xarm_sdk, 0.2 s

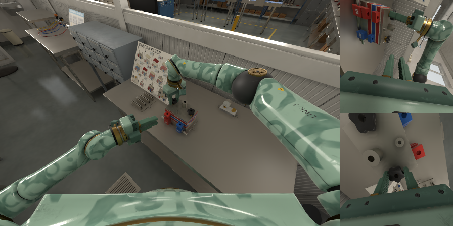R 562 -22 131, 0 0 -100, -59 81 0, 37. L 374 64 212, 56 -81 -18, 18 -9 98, 13. Base. Head 0 52. Camera 117 1 593, 61 0 -79, 0 -100 0
right.set_servo_cartesian([562.1, -22.3, 130.9, -180.0, 0.0, -143.6])
right.set_gripper_position(284)
left.set_servo_cartesian([374.0, 63.9, 212.3, 100.5, 5.5, 35.7])
left.set_gripper_position(104)
base.move(0.0, 0.0, 0.0)
head.move(-0.1, 52.1)

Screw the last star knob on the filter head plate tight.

right.set_servo_cartesian([562.5, -23.1, 131.6, -180.0, 0.0, -141.6])
right.set_gripper_position(399)
left.set_servo_cartesian([373.9, 63.4, 212.3, 100.5, 5.5, 35.7])
